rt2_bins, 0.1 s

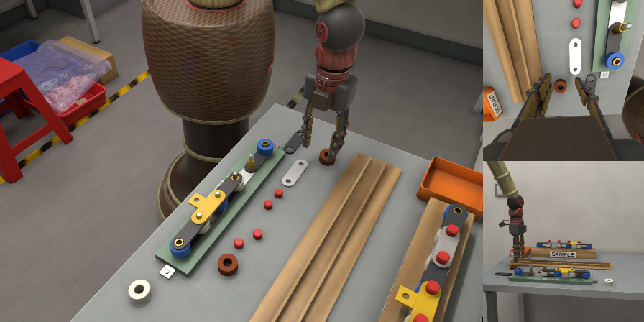R 438 -351 854, 0 -1 -100, -98 19 0, 52. Base. Camera 531 -1027 1481, -27 64 -72, 93 37 -1

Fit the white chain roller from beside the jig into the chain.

0 120 112 132 128 128 128 154 128 128 128
